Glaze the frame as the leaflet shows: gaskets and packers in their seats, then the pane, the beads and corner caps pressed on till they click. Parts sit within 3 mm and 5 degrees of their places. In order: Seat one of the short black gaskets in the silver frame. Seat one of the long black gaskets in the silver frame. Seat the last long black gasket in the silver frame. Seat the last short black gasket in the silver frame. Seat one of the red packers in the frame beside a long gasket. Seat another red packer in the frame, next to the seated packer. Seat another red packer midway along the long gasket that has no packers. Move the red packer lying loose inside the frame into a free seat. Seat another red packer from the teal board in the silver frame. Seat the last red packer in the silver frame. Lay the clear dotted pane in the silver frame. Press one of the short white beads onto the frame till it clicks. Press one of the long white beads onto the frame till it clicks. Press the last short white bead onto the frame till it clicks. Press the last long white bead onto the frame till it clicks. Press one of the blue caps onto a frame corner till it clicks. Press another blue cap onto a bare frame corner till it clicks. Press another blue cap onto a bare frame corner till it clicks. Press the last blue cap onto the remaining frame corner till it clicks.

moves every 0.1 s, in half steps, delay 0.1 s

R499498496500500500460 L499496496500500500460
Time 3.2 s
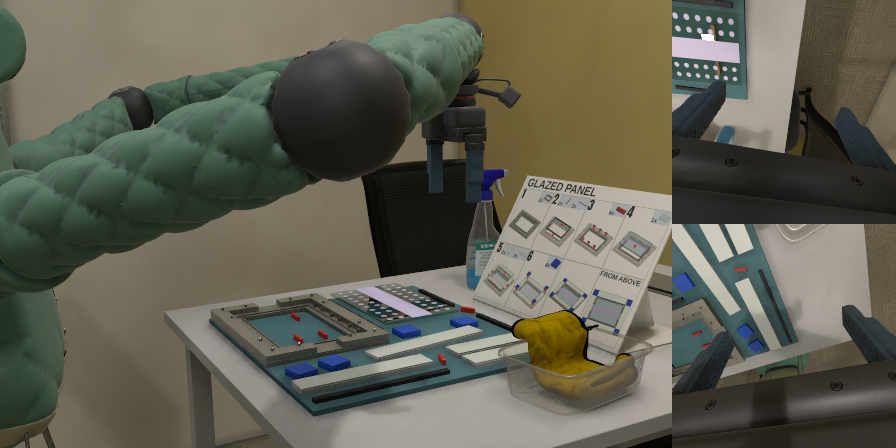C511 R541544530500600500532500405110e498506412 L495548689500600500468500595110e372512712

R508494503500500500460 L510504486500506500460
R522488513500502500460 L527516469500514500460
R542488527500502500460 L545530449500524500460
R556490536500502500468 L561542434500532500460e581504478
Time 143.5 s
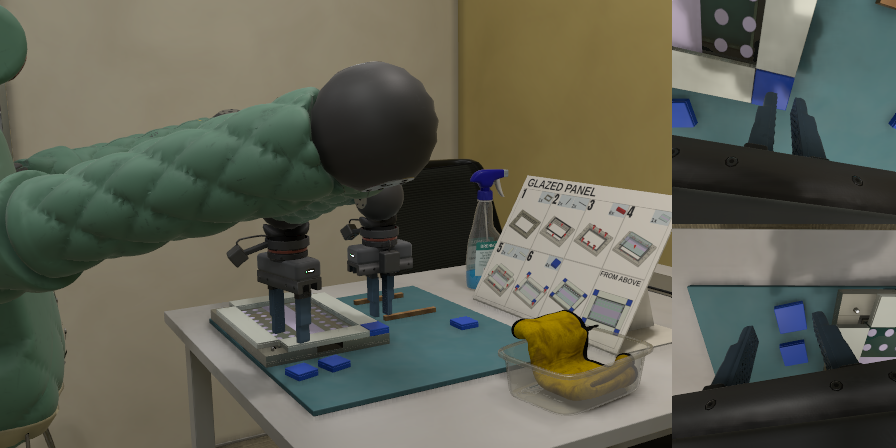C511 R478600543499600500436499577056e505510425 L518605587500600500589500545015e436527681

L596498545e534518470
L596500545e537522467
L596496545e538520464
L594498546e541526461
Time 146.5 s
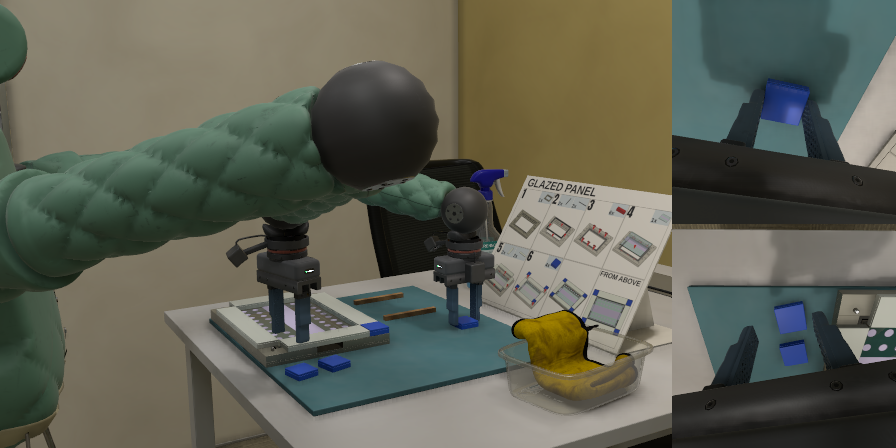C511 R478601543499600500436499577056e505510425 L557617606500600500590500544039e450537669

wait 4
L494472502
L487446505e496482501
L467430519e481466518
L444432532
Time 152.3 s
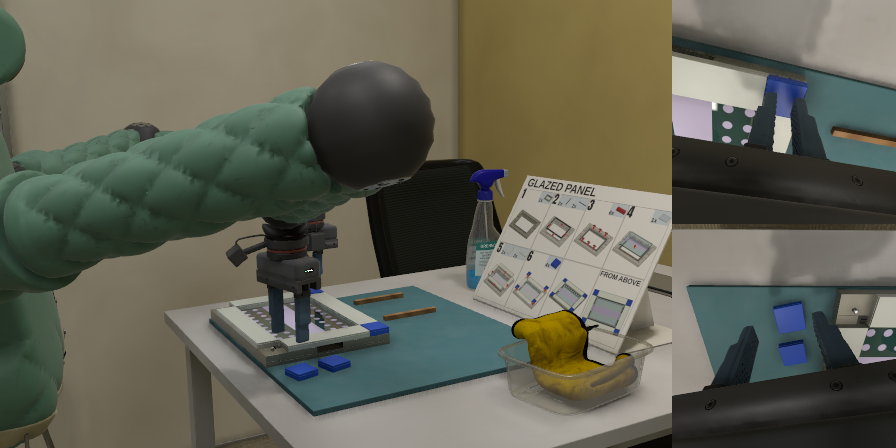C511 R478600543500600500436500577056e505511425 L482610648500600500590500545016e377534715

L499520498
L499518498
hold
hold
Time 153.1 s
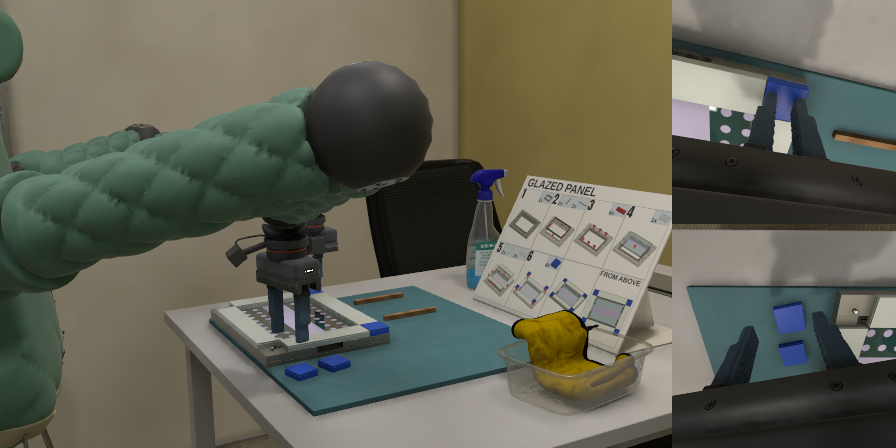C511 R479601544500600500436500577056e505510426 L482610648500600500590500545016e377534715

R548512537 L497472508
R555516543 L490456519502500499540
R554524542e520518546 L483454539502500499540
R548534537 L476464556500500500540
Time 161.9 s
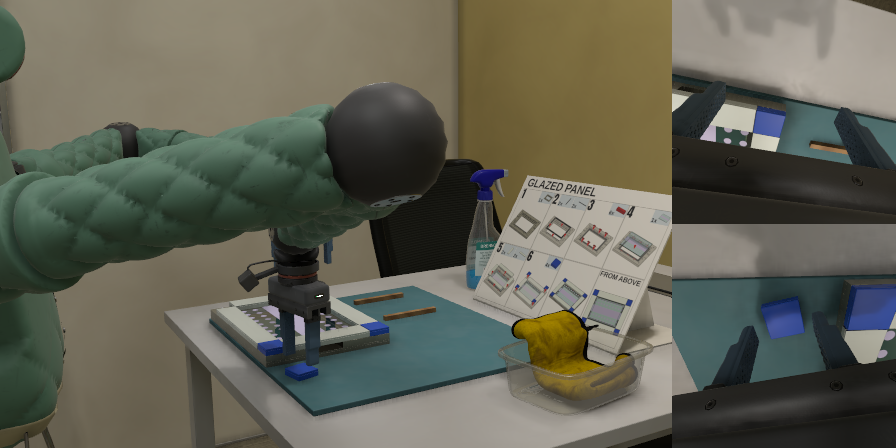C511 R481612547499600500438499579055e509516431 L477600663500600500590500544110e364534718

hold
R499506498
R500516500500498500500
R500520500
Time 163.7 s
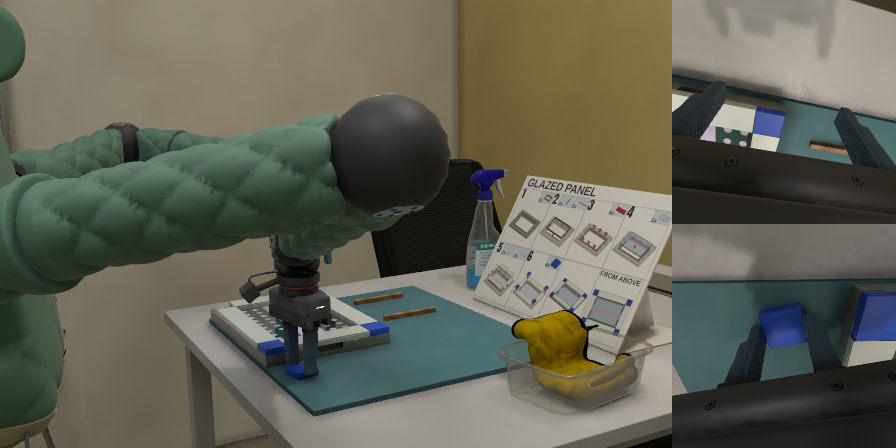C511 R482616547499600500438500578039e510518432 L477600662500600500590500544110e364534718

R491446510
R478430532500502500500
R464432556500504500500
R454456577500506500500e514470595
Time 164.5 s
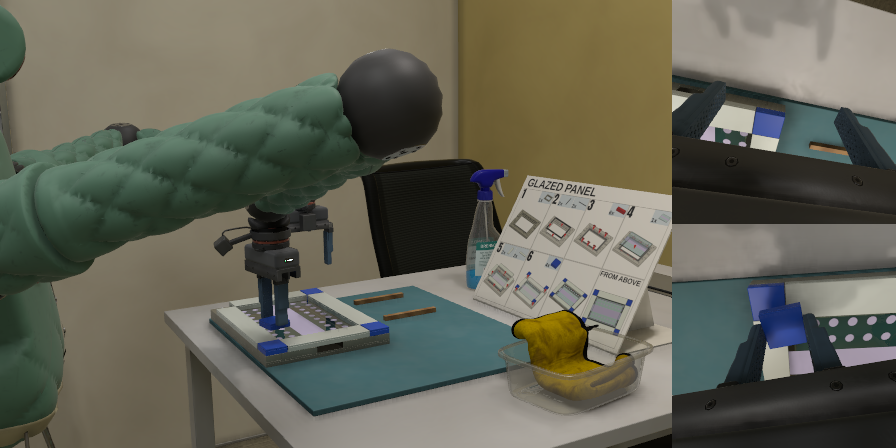C511 R468602571500600500442500582039e511507457 L478601663500600500590500544110e364534718

R443496592500506500500e500502624
R442496595500506500500e495504624
R442498597503506501500e489508619
R445498593503506501500
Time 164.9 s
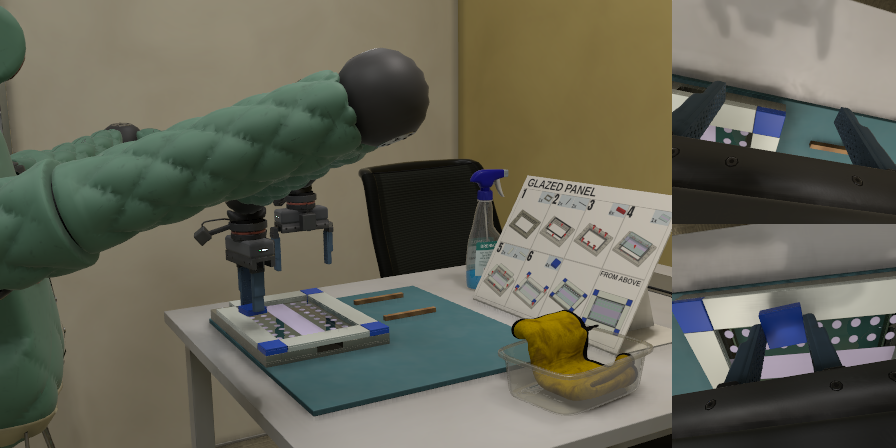C511 R456602591500600499446501584039e511505483 L477601662500600500590500544110e364534718

R444498594502508499500
R445498593502508499500
R444498594502506499500
R448498588502506499500
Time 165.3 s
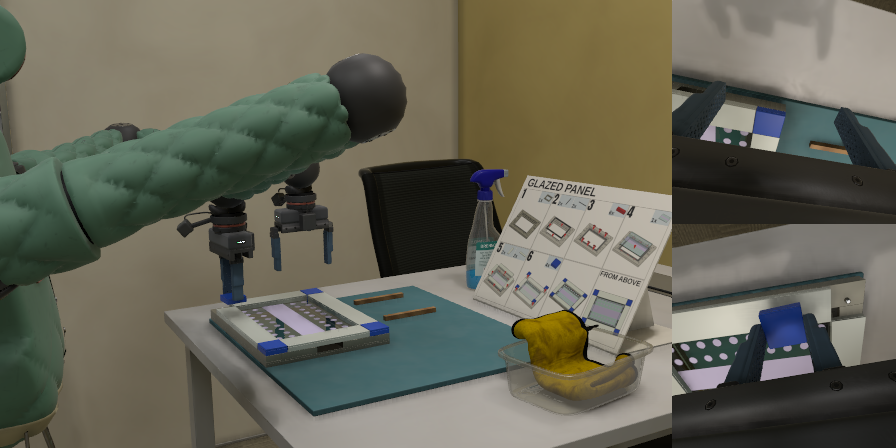C511 R443602614500600500451500587039e504506512 L477601663500600500590500544110e364533718

R451502580502506499500
R470516552e481522563
R491528521501504502500e493524533
R501522502
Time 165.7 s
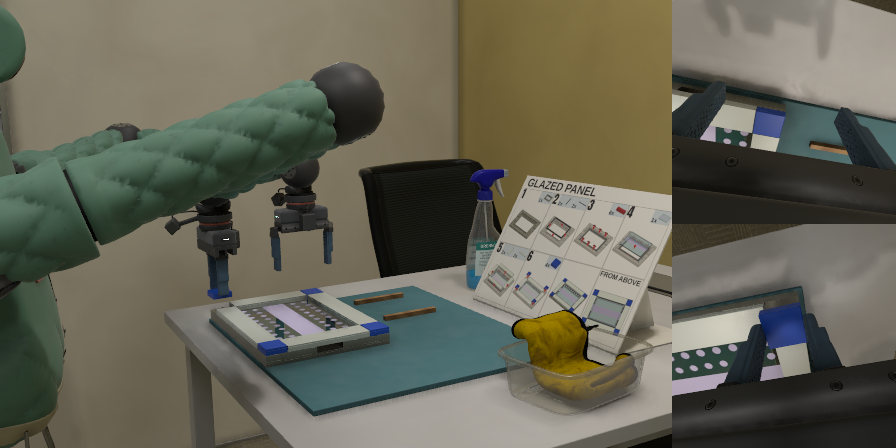C511 R437605626500600500454500589039e500508525 L477601663500600500590500544110e365533718

hold
hold
hold
R499504498
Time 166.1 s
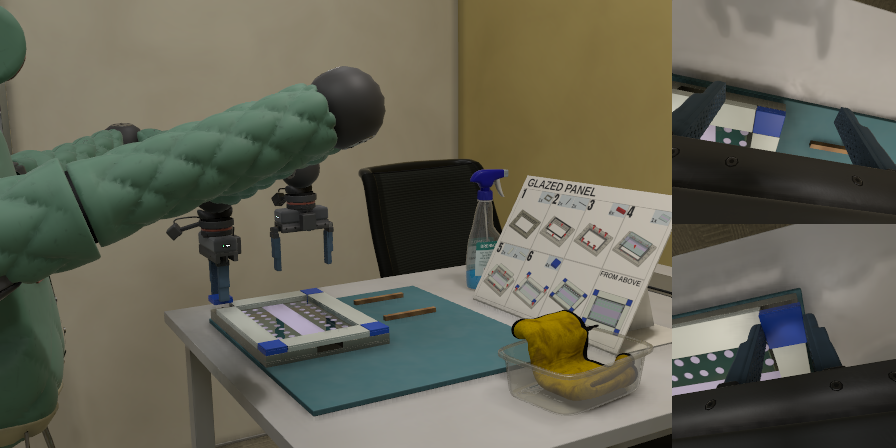C511 R437607626499600500455500589039e500509526 L477600662500600500590500544110e365533718

R501512497500502500500
R503512497
R503508497
R503506497
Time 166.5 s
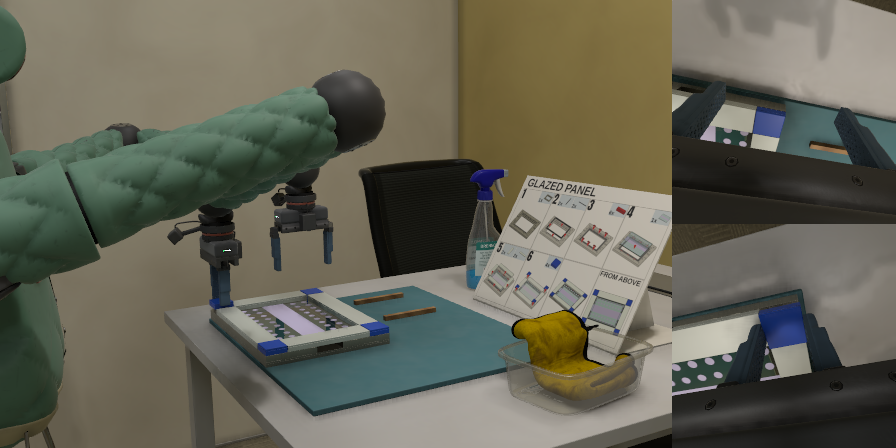C511 R437609626499600500455500590039e500510526 L477601663500600500590500544110e365533718

R501506497
R499502498
hold
hold
R499498498502500499510
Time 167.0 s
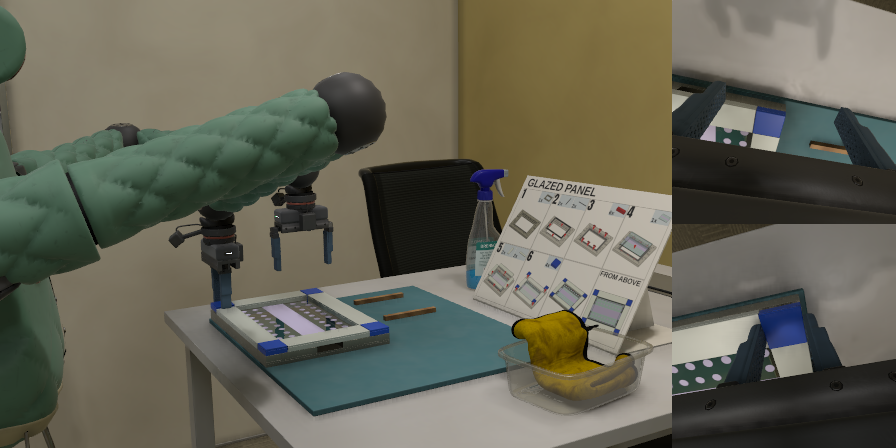C511 R438611626500600500455500589039e500511526 L477600662500600500590500544110e365533718

R499498498502500499507
hold
hold
R499494496
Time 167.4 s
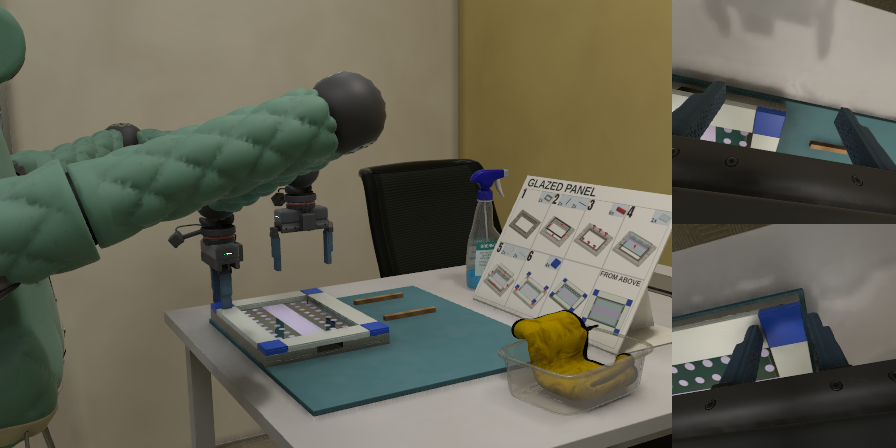C511 R438611626500600500455500589046e500511526 L477600662500600500590500544110e365533718

R497482497
R497478499500500500470
hold
hold
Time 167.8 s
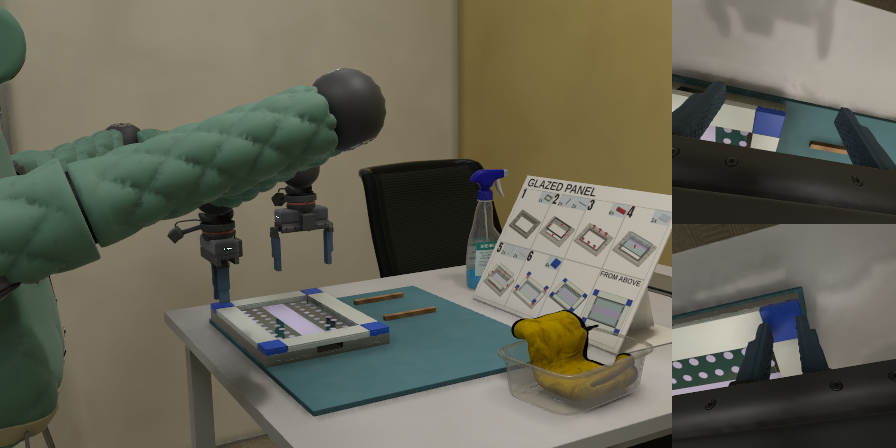C511 R437608626500600500455500590016e500509525 L477600662500600500590500544110e365533718

hold
R499504498
R499512498
R499518496
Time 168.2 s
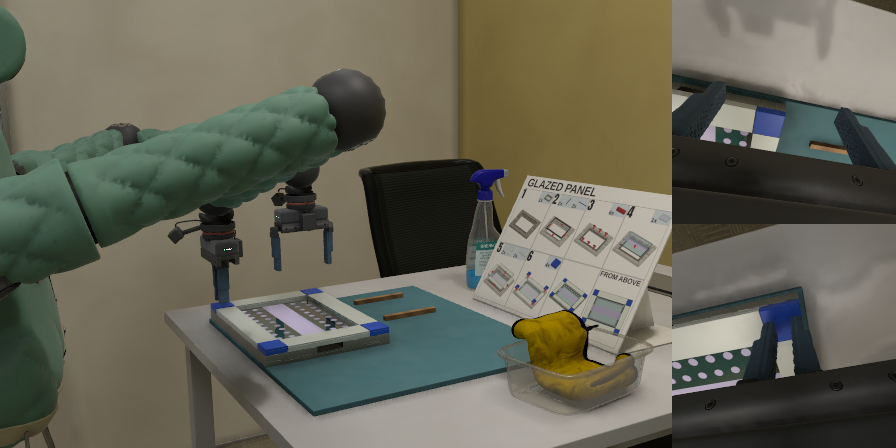C511 R438609626500600500455500589016e500510525 L477600662500600500590500544110e365533718

R499518496
R499516498
R499516498
hold
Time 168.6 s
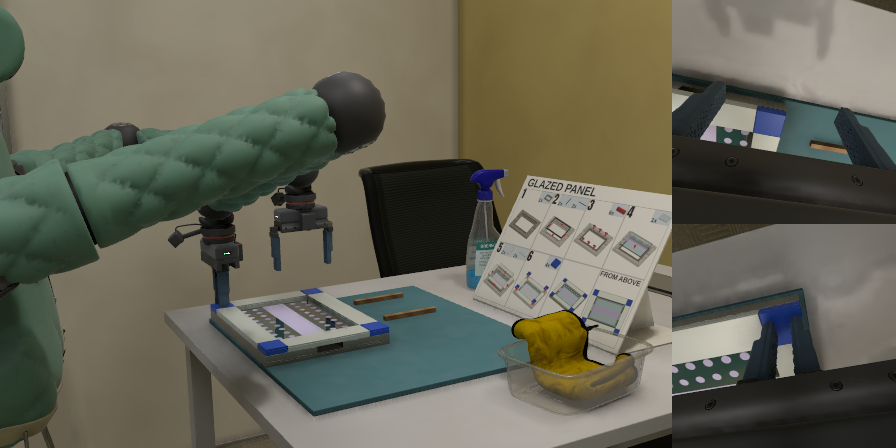C511 R438610626500600500455500590015e500511526 L477600662500600500590500544110e365533718

hold
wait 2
R499502498
R499484498
R507456497
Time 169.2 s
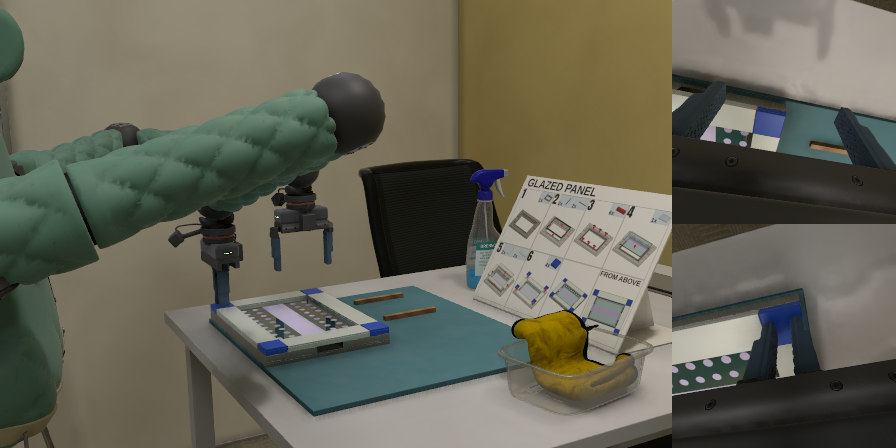C511 R438610626500600500455500590016e500511526 L477601663500600500590500544110e365534718

R517430494502500499540
R533412490500500500540
R545402489500500500540
R554396490500500500540
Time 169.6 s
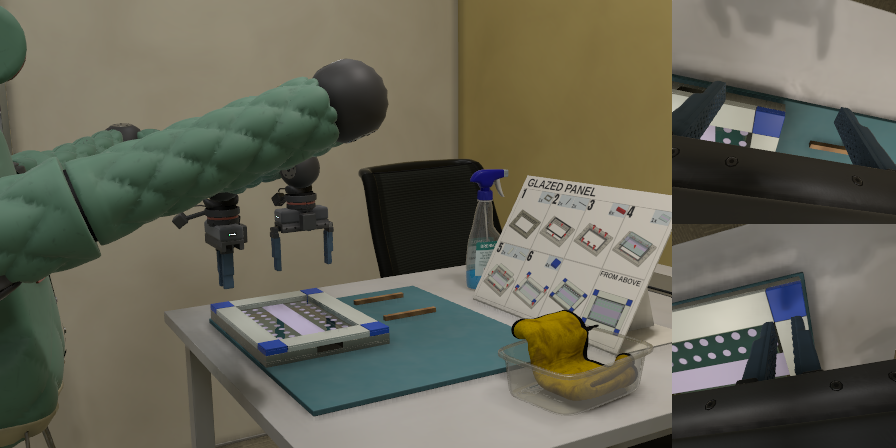C511 R443596625500600500455500589037e501503517 L477600662500600500590500544110e365533718

R552400491500500500540
R552402491499500498540
R550406490499500498538
R540420492500500500500
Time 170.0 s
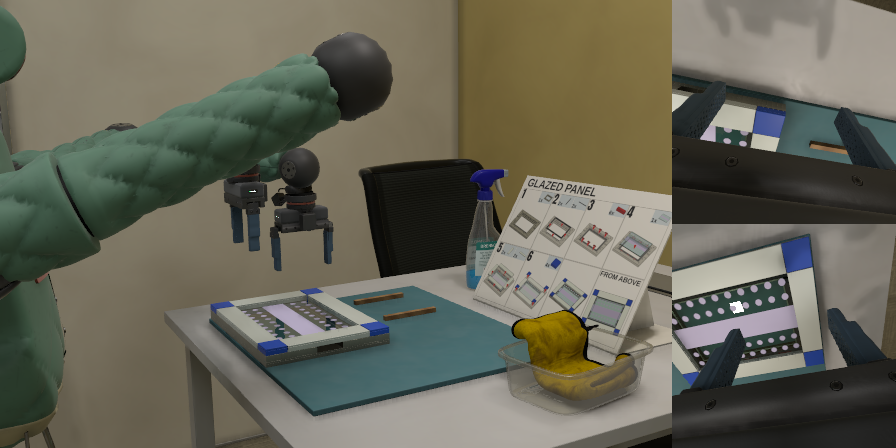C511 R453578624500600500455500590094e502497510 L477600662500600500590500544110e364534718

R529442493
R516468496
hold
hold
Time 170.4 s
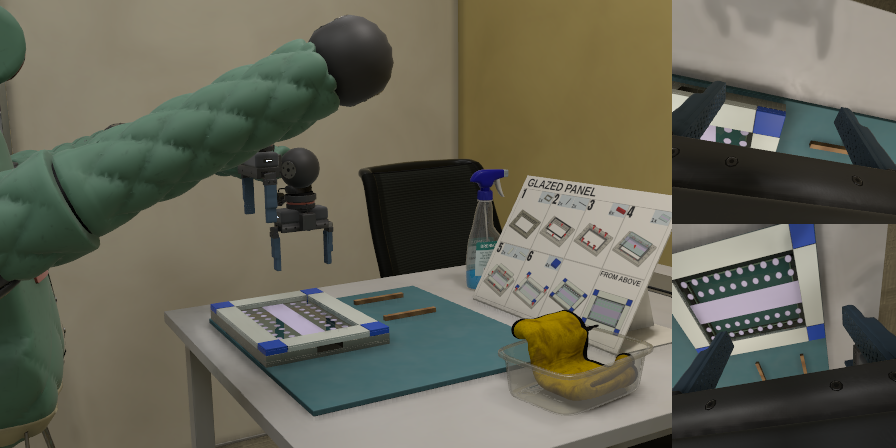C511 R460565623500600500455499590110e501493505 L477600662500600500590500544110e364534718

hold
L492470507e496490500
L483442517
L476416528
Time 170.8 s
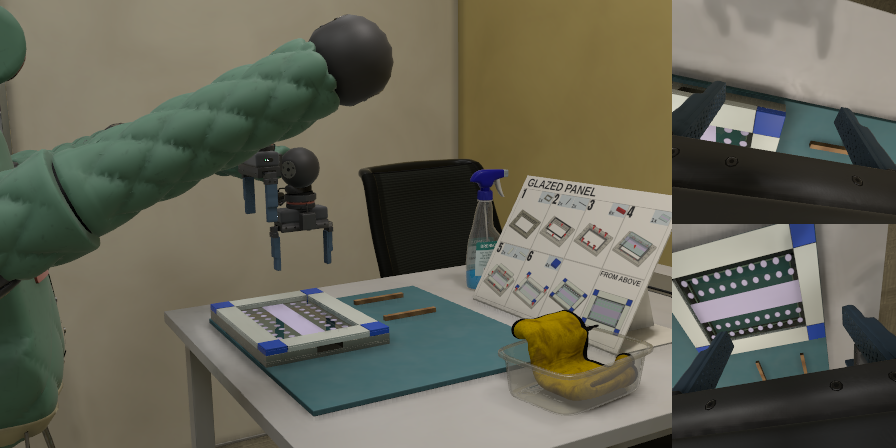C511 R460565623500600500455500590110e501493505 L477599663500600500590500544110e364533718

L471406532
L469398537e466480500
Re499504509 L470404535
L476418528
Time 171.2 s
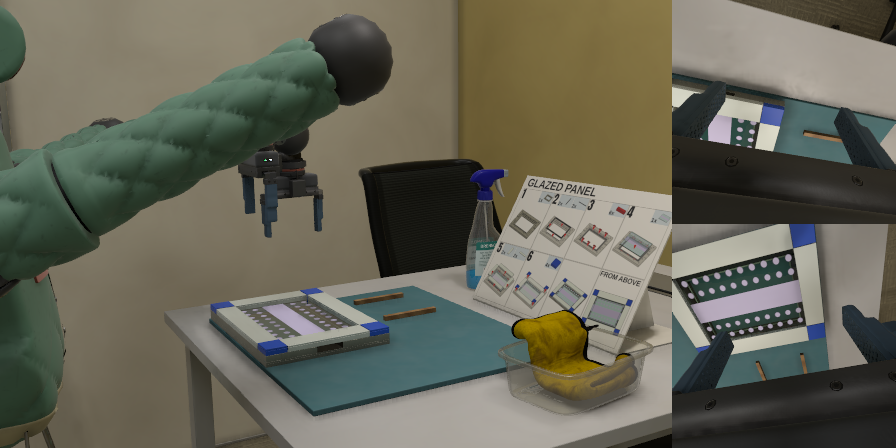C511 R460565623500600500455500590110e501493505 L471578671500600500590500544110e353528718

R499496496 L482440520
L490470508
L496486501
hold
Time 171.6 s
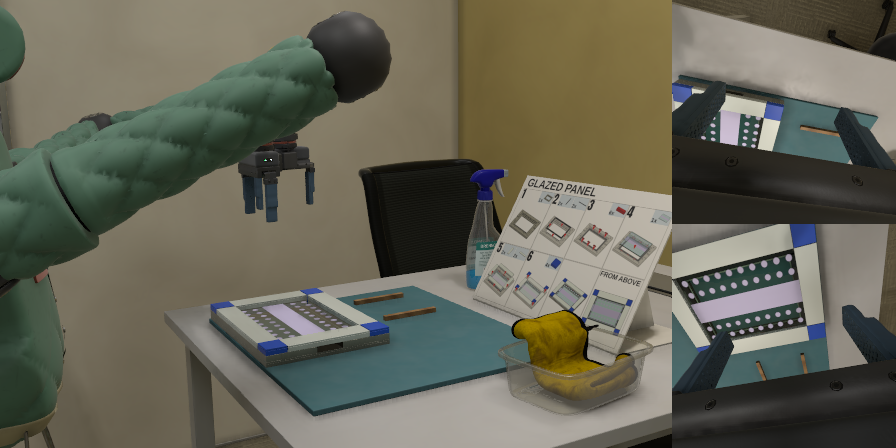C511 R460565623500600500455500590110e501492505 L468568675500600499590500544110e350527718

hold
hold
hold
hold
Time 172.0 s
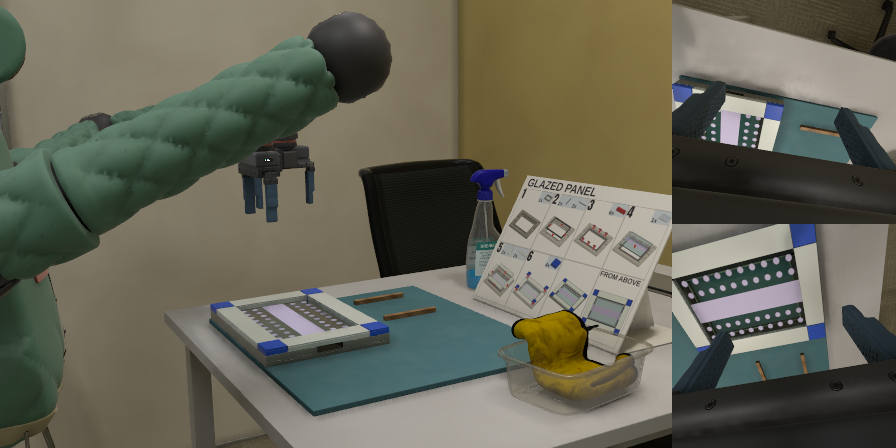C511 R460565623500600500455500590110e501492505 L468568675500600500590500544110e350527718

hold
hold
hold
hold
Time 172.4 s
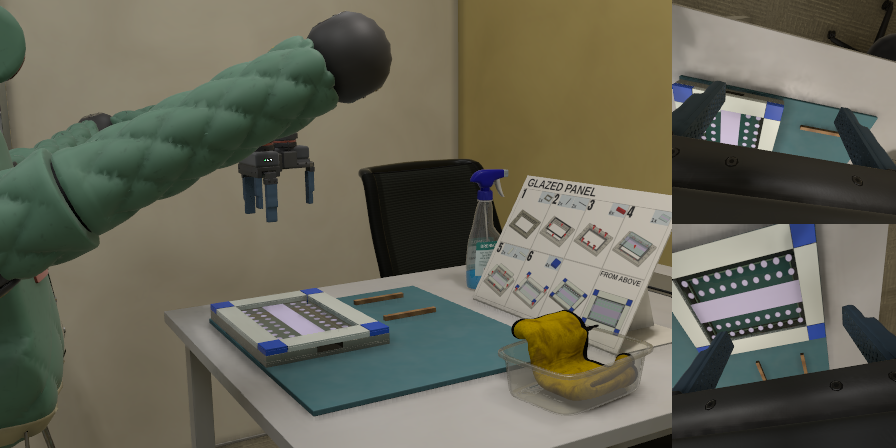C511 R460565623500600500455500590110e501492505 L468568675500600500590500544110e350527718

done
